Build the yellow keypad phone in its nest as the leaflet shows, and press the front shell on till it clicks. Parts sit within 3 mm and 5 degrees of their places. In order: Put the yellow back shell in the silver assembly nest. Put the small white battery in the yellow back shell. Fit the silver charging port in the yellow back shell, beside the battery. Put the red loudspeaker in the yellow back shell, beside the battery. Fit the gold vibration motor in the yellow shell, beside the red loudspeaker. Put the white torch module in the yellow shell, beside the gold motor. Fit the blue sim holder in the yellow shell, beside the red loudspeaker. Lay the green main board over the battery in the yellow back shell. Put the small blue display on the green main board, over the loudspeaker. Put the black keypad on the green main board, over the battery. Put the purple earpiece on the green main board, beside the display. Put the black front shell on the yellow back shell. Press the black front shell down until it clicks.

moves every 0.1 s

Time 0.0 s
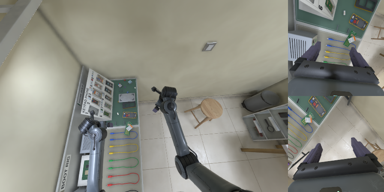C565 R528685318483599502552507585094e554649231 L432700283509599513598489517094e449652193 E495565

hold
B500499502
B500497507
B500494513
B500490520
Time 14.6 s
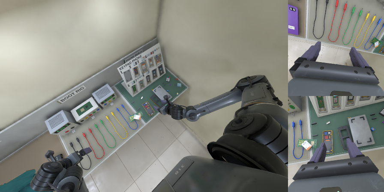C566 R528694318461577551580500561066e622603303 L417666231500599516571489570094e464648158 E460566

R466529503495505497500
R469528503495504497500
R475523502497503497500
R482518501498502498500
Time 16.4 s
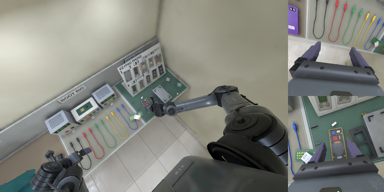C566 R509708325469581549584500554066e606620302 L417666231500599516571489570094e464648158 E460566

R497507507
R500508502
R500506501
hold
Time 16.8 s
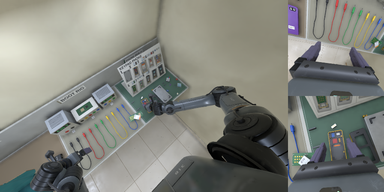C566 R509710326469581549584500554066e605621302 L417666231500599516571489570094e464648158 E460566

hold
hold
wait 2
R500505500
R500510499
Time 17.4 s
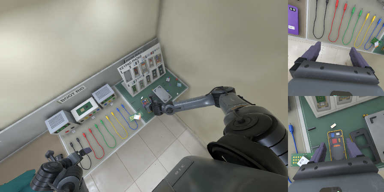C566 R509712327469581549584500554066e604622302 L417666231500599516571489570094e464648158 E460566

R500512499
R500512500
R500511500
R500509500
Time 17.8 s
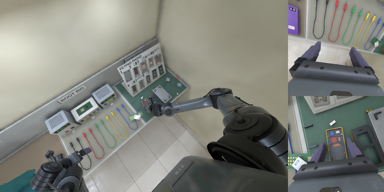C566 R509717326469581549584500554066e602624301 L417666231500599516571489570094e464648158 E460566

R500505500
hold
hold
R500500500500500500489
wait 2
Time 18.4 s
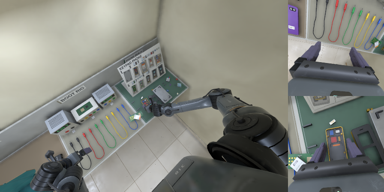C566 R509718327468581549584500554066e602624300 L417666231500599516571489570094e464648158 E460566

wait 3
R500500500500500500497
hold
hold
R500495500
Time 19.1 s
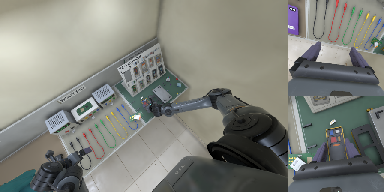C566 R509718326468581549584500554057e602624300 L417666231500599516571489570094e464648158 E460566

R500488500
R501478501
R503471503
R514472512500499500500
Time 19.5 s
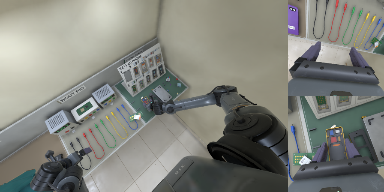C566 R510708327468581549584500554057e605620302 L417666231500599516571489570094e464648158 E460566

R526479521500497500500
R535489528500495500500
R539497531500495500500
R539501531500495500500
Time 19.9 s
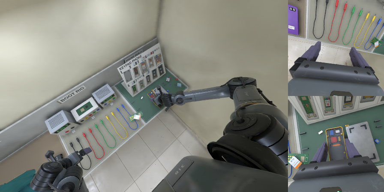C566 R525703340465581547580500560057e616607306 L417666231500599516571489570094e464648158 E460566

R539503531500495500500
R536505529500496500500
R532507526500497500500
R522512518500498500500
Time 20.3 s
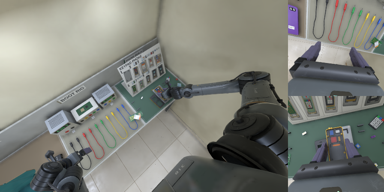C566 R540706352462581545577500564057e622598307 L417666231500599516571489570094e464648158 E460566

R512515510
R505513503500499500500
R502508501
R502506501
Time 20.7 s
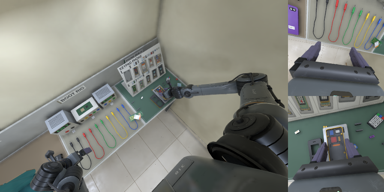C566 R543711354462581544576500565057e621600306 L417666231500599516571489570094e464648158 E460566

R500505500
R500503500
hold
hold
hold
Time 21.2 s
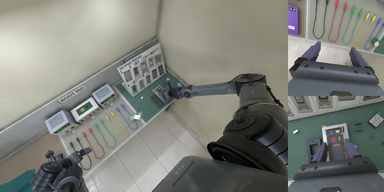C566 R543712354462581544576500565057e621601306 L417666231500599516571489570094e464648158 E460566

hold
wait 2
R500502500
R500503500499500500500
R500504499
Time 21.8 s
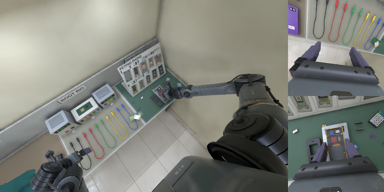C566 R543713354462581544576501565057e620601306 L417666231500599516571489570094e464648158 E460566

R500505500
R500505500
R500504500
hold
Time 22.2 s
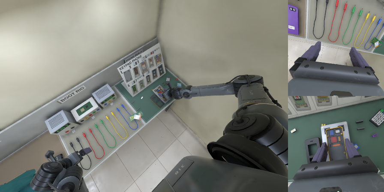C566 R543715354462582544576501565057e620603306 L417666231500599516571489570094e464648158 E460566

R500501500
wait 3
R500500499500500499503
hold
R500500500
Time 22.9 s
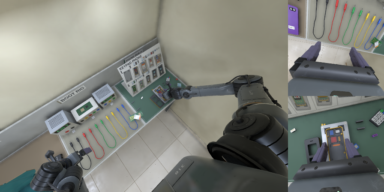C566 R543715354462582544576500565057e619603306 L417666231500599516571489570094e464648158 E460566

hold
hold
hold
hold
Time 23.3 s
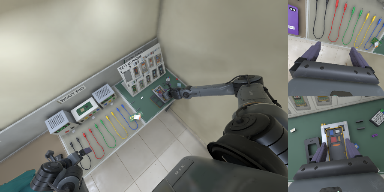C566 R543715354463582544576500565060e619603306 L417666231500599516571489570094e464648158 E460566

R500495500
R500490500
R501487501
R500488500
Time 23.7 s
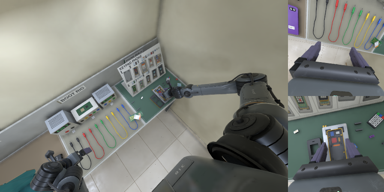C566 R543711354463582544576500565060e621600306 L417666231500599516571489570094e464648158 E460566

R500493500
hold
hold
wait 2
R497497497500501500503
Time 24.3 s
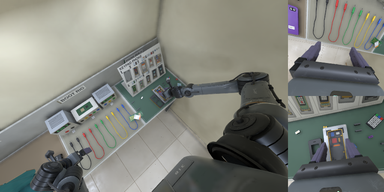C566 R543710354463582544576500565060e621599307 L417666231500599516571489570094e464648158 E460566

R493492494500502500500
R487488488499505500500
R481486481498508500500
R473490474498512500500
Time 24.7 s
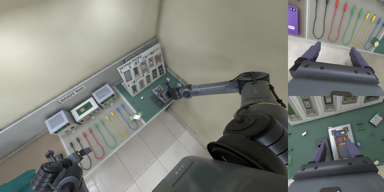C566 R537705348466582545581501559063e621599307 L417666231500599516571489570094e464648158 E460566

R468496469498515500500
R466499466497517500500
R467499467497518501500
R467500468497517501500
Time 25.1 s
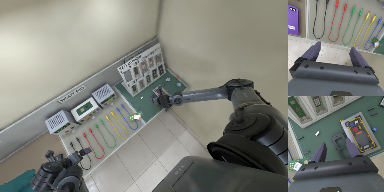C566 R523703334477584549593504537063e614611304 L417666231500599516571489570094e464648158 E460566

R467501467497517500500
R466500467497518501500
R466500467497518501500
R467500467497517501500
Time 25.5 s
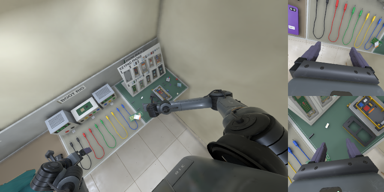C566 R510704322488586550599506514063e600627298 L417666231500599516571489570094e464648158 E460566

R467500467498517501500
R468501468498516501500
R470504470498514502500
R477508477498510501500
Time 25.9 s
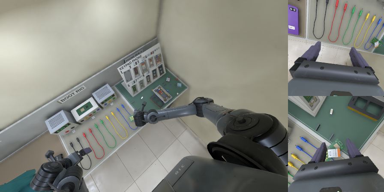C566 R494704306499588548599508486063e582637292 L417666231500599516571489570094e464648158 E460566

R484510485499505500500
R491510491500502500500
R496507496
R499506498
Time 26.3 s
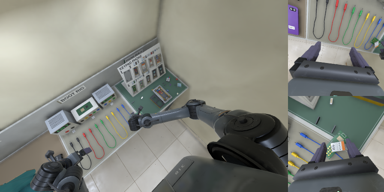C566 R489708301502588547598508481063e575639291 L417666231500599516571489570094e464648158 E460566

R500505499
hold
R500501500
hold
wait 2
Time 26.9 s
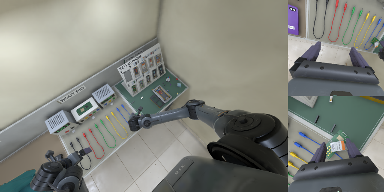C566 R489710301502588547598508481063e575639290 L417666231500599516571489570094e464648158 E460566

R500504501
R500509501500500499500
R500512501501500498500
R499513500501499498500
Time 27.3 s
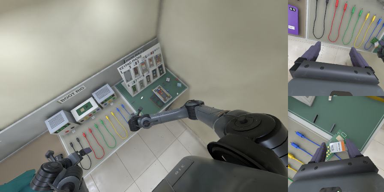C566 R489712301503588547598507481063e573639290 L417666231500599516571489570094e464648158 E460566

R499511500
R500508499
R500505499
hold
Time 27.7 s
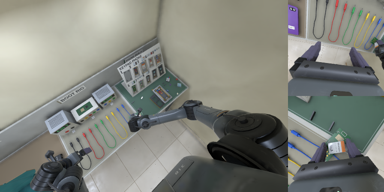C566 R489717301503588548598506482063e571639290 L417666231500599516571489570094e464648158 E460566

hold
hold
R501500500500500500488
hold
R500500500
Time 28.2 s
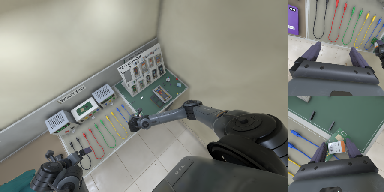C566 R489717301503588548598506482056e571639290 L417666231500599516571489570094e464648158 E460566

hold
hold
hold
R500494500500500500497
R500487500
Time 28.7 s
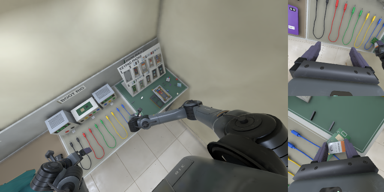C566 R489716301503588548598506482053e572639290 L417666231500599516571489570094e464648158 E460566

R501477501
R502469502500498499500
R506472506500492499500
R511480509501486500500
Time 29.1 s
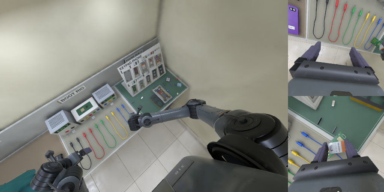C566 R489706301502588548599505485053e577638291 L417666231500599516571489570094e464648158 E460566

R514490511501483500500
R514497512501482499500
R513500511501481499500
R513500511501481500500
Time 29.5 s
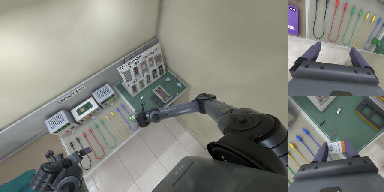C566 R495702306490587548599505512053e588632298 L417666231500599516571489570094e464648158 E460566

R514501512501482500500e524480516
R514501512501482500500
R514501511501482500500
R514500512501482500500
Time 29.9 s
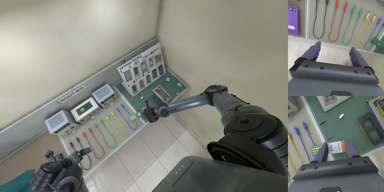C566 R501702311477586545592504539053e598622305 L417666231500599516571489570094e464648158 E460566

R514500512500482500500
R514500511500482500500
R514501511501482501500
R514501512501482501500
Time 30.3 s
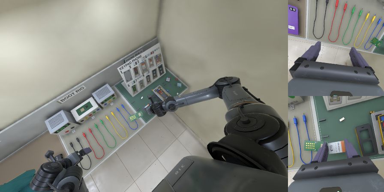C566 R508702316465586538578504563053e606611310 L417666231500599516571489570094e464648158 E460566

R514500512501481500500
R513500512501481500500
R514501511501482501500
R514500511500482501500
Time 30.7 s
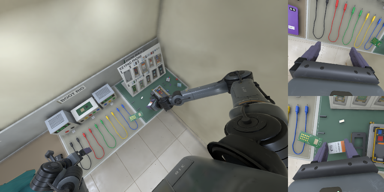C566 R515703322454585527554503584053e612602312 L417666231500599516571489570094e464648158 E460566

R514500512500482500500
R513500512501482501500
R514500511501482501500
R514500511500482501500
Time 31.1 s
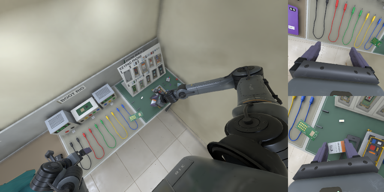C566 R521703327448584514528502596053e616596313 L417666231500599516571489570094e464648158 E460566

R514500512500482501500
R514501512501481501500
R514500512501481501500
R514500511500482500500
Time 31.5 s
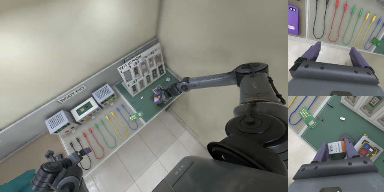C566 R526703332445583501503501600053e617592314 L417666231500599516571489570094e464648158 E460566

R513500511500482500500
R513501511500482501500
R513501512500482501500
R514500512500482501500
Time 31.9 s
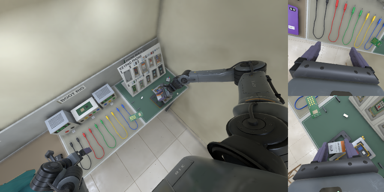C566 R533703337446583483472501596053e614592316 L417666231500599516571489570094e464648158 E460566

R514500512500482501500
R514502511500482501500
R515506513500482501500
R516510513500483500500e472505513
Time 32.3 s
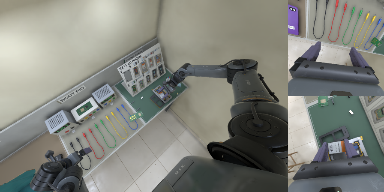C566 R540704342451582469447500585053e607594320 L417666231500599516571489570094e464648158 E460566

R514513512500487500500e471502513
R511514510500492500500e476501510
R507512506e484501506
R504508503500499500500
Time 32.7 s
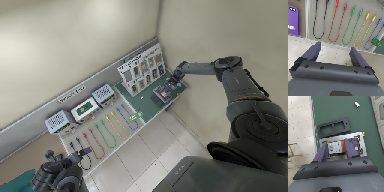C566 R544709347455581462436500577053e597594324 L417666231500599516571489570094e464648158 E460566

R502506502500499500500
R501506500
hold
hold
